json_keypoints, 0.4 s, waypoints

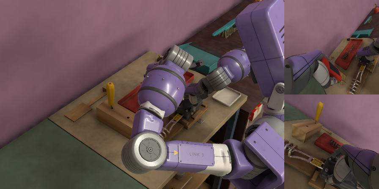R 470 -54 911, 3 6 -100, 100 3 3, 53, tips 13 13 124, 24 81 125, 6 82 125, -10 43 55. L 455 135 1131, 4 -1 -100, -93 37 -4, 35, tips 14 -23 124, 23 -72 125, 5 -74 125, -13 -64 121. Base. Camera -154 909 1926, 51 -57 -64, -74 -68 2
{"right": {"points": [466.4, -61.3, 1031.1, 433.0, -54.9, 910.4, 506.0, -52.6, 912.4], "thumb": [12.7, 13.4, 124.4], "index": [24.0, 81.2, 125.5], "middle": [6.3, 81.9, 124.7], "ring": [-10.2, 42.7, 55.3]}, "left": {"points": [449.8, 135.8, 1251.2, 429.2, 144.9, 1130.2, 480.2, 124.4, 1132.4], "thumb": [13.6, -23.4, 123.8], "index": [23.0, -72.4, 125.2], "middle": [4.7, -74.4, 125.1], "ring": [-12.7, -63.8, 120.9]}, "base": [0.0, 0.0, 0.000]}

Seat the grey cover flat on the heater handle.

{"right": {"points": [465.7, -66.3, 1025.9, 439.8, -56.2, 905.5, 498.1, -54.3, 907.3], "thumb": [18.8, 63.5, 105.4], "index": [21.6, 53.6, 119.3], "middle": [5.1, 55.7, 116.9], "ring": [-10.1, 42.4, 55.5]}, "left": {"points": [449.6, 135.6, 1252.2, 436.3, 141.8, 1131.5, 472.9, 127.1, 1133.1], "thumb": [23.2, -77.5, 92.7], "index": [20.0, -34.6, 108.2], "middle": [4.7, -50.5, 115.1], "ring": [-10.7, -69.2, 122.2]}}
